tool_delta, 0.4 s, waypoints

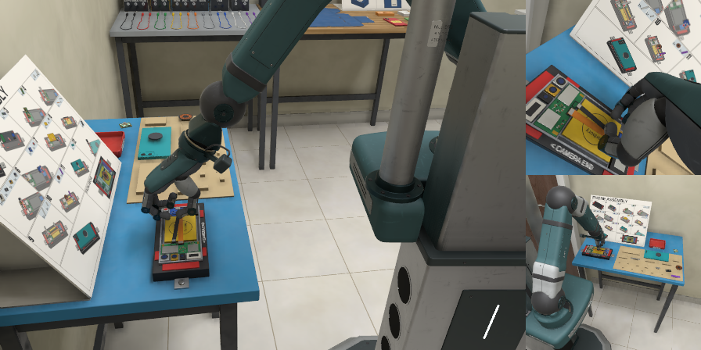R -147 502 652, 10 99 0, -99 10 -8, 2, tips 18 35 105, 18 59 107, 6 43 74. Base. Camera 542, 1 53 85, 100 -3 0

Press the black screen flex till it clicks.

R505498505501501501504t500498502i500503501m500500501
